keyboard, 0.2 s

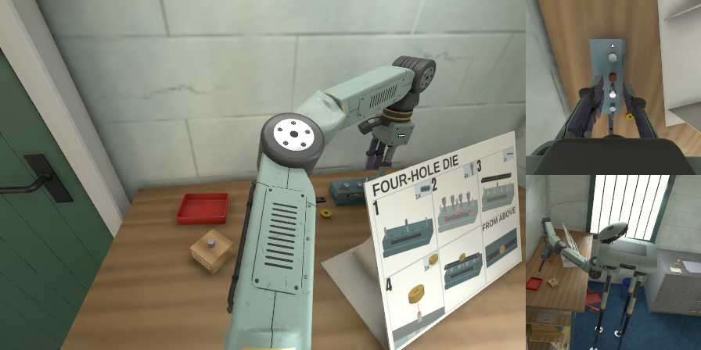R 319 361 527, -1 100 -1, 12 -1 -99, 32. Base. Camera 1353, 0 59 81, 100 0 0

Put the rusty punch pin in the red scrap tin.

> d3 f2 w1
